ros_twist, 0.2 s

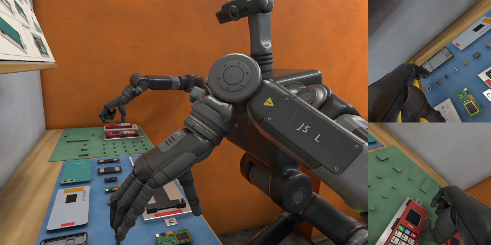R 482 -443 57, 10 -2 -100, 99 6 10, 17, tips 17 25 106, 17 69 108, 6 44 74, -10 40 66, -21 39 60. L 433 318 96, -1 0 -100, -100 0 1, 96, tips 15 12 123, 21 -106 124, 4 -106 125, -13 -107 122, -28 -104 102. Base. Camera 502 635 316, -30 -93 -23, -95 30 3

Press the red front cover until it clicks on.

right_twist: {linear: {x: -0.078, y: -0.060, z: 0.003}, angular: {x: 0.06, y: -0.13, z: -0.07}}
right_gripper: {position: 0.016}
right_thumb: {thumb_x: 0.000, thumb_y: 0.000, thumb_z: 0.000}
right_index: {index_x: 0.000, index_y: 0.000, index_z: 0.000}
right_middle: {middle_x: 0.000, middle_y: 0.000, middle_z: 0.000}
right_ring: {ring_x: 0.000, ring_y: 0.000, ring_z: 0.000}
right_little: {little_x: 0.000, little_y: 0.000, little_z: 0.000}
left_twist: {linear: {x: -0.005, y: 0.000, z: 0.002}, angular: {x: 0.00, y: 0.00, z: 0.00}}
left_gripper: {position: 0.096}
left_thumb: {thumb_x: 0.000, thumb_y: 0.000, thumb_z: 0.000}
left_index: {index_x: 0.000, index_y: 0.000, index_z: 0.000}
left_middle: {middle_x: 0.000, middle_y: 0.000, middle_z: 0.000}
left_ring: {ring_x: 0.000, ring_y: 0.000, ring_z: 0.000}
left_little: {little_x: 0.000, little_y: 0.000, little_z: 0.000}
cmd_vel: {linear: {x: 0.000, y: 0.000}, angular: {z: 0.00}}
